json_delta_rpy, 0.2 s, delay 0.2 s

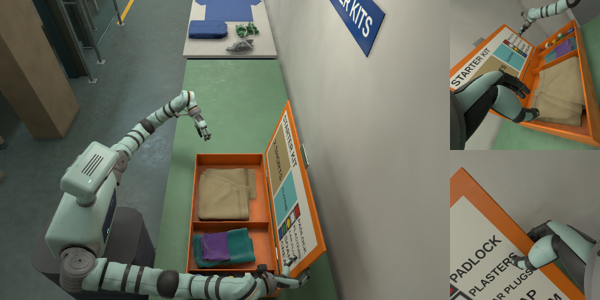R 839 -218 298, 57 82 -9, 81 -57 -13, 26, tips 13 20 105, 17 59 105, 4 59 105. L 490 419 242, 16 -20 -97, -62 74 -26, 32, tips 13 -17 104, 18 -62 105, 3 -62 105. Base. Camera 587 -566 1238, 1 67 -74, 100 0 0

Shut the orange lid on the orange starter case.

{"right": {"position": {"x": -2.3, "y": 0.0, "z": 0.6}, "rotation": {"roll": 0.0, "pitch": -0.6, "yaw": 0.0}, "grip": 0.31}}
